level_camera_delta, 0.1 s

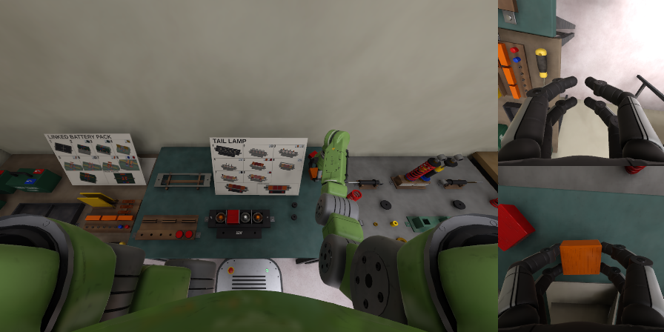R 347 765 454, 0 100 0, 8 0 -100, 53, tips 18 -35 146, 18 35 146, -18 35 146, -18 -35 146. L -587 690 -13, -15 99 0, 14 2 -99, 10, tips 18 13 146, 18 -13 146, -18 -13 146, -18 13 146. Base. Head 0 57. Camera 814, 0 84 54, 100 0 0

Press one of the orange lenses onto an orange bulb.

R491470474500503500485t500528491i500460485m500460485r500539486 L500500500500500500499t500500500i500500500m500501500r500500500 B500500500 E500499
